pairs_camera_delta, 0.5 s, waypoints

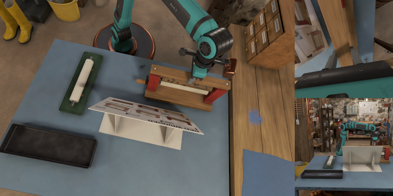R 200 -97 720, -10 36 93, 18 -91 38, 40. Camera 805, 10 -36 -93

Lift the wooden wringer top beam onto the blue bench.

position x=+0 y=-28 z=-62 rotation rx=-0.4 ry=+1.0 rz=+2.9 grip=-40
